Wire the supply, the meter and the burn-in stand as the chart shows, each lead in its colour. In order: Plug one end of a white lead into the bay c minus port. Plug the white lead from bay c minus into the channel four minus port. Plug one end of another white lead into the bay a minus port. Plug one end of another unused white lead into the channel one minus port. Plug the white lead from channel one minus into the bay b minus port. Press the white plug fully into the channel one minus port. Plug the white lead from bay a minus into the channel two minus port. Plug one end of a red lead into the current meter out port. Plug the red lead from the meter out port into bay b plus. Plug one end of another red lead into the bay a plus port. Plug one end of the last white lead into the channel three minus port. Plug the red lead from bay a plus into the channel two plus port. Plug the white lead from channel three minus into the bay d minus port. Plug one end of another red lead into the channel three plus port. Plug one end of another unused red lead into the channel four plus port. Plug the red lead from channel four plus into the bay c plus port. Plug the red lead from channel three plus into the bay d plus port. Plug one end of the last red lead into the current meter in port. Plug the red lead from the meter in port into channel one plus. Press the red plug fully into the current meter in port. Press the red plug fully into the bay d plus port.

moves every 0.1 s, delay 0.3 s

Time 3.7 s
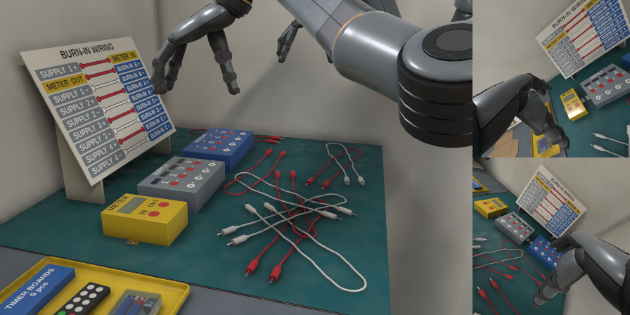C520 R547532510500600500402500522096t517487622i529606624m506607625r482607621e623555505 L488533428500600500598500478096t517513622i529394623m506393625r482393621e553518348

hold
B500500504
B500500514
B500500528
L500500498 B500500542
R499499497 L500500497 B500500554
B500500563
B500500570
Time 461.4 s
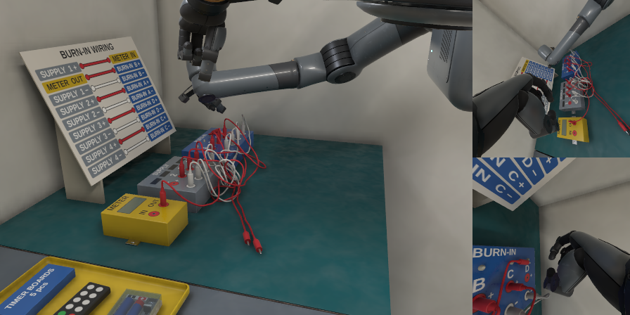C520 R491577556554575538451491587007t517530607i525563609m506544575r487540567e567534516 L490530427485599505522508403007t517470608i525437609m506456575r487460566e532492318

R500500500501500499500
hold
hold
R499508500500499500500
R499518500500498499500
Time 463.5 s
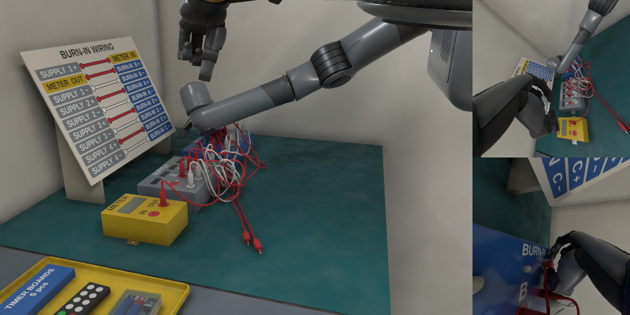C520 R489593555556570544446491583006t517530608i525562609m506544575r487540567e562536507 L490530427485599505521508403007t517470608i525437609m506456575r487460566e532492318

R501505499i500496501
Rt500500499i500498500
R502505500t501505496i500493496m500500498r500500498
R502500499t502511494i499489493m500500497r500500497
R501493499t502512494i499488493m500500497r500500497e504498508
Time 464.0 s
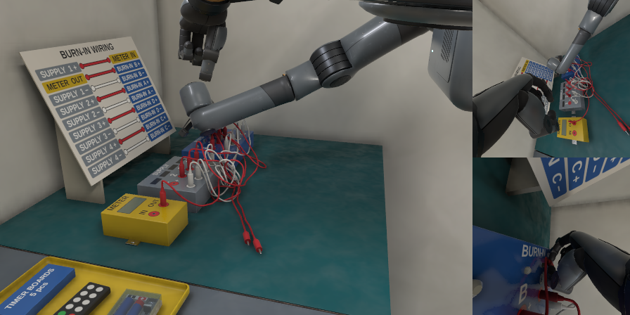C520 R489593556556570545446490583000t517535608i525559609m506544575r487540567e562535506 L490530427485599505521508403007t517470608i525437609m506456575r487460566e532492318

R500487500t502513494i499487493m500500497r500500497e503496510
R500485500t501509496i499490495m500500497r500500497
R501490500t501505498i499494497m500500497r500500497
R500496500m500500497r500500497
Rm500500497r500500497
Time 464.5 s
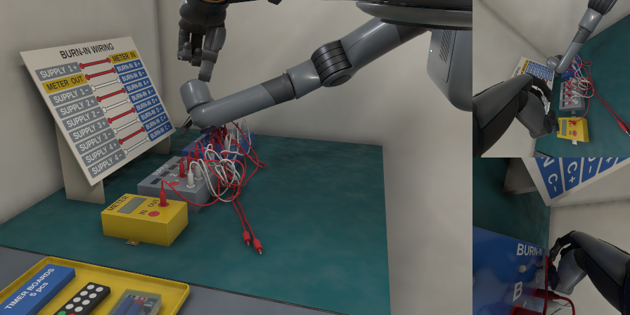C520 R489590555556570545445491583000t517535607i525557608m506544571r487540563e564535510 L490530427485599505521508403007t517470608i525437609m506456575r487460566e532492318

Rm500500497
R500499500t502507497i500493496m500500497r500501498
R501494500t502508496i499491495
R503487501500501500500t502509496m500501498r500501499
R505479503500503502500t502510496i499490494r500501499
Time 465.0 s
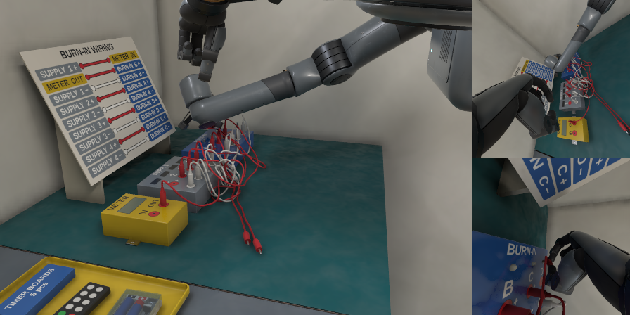C520 R489588556556569545445491583000t517535607i525557609m506544566r487540558e564535510 L490530427485599505521508403007t517470608i525437609m506456575r487460566e532491318

R508473505499505504500r500501499
R509475505496506508500
R509482504494507511500t502511495i499489493r500501500 L500500501
R508490503493507513500t503513494i499487492 L498499505500498499500
R506496502492506514500t503515492i499485490 L495498512499496498500
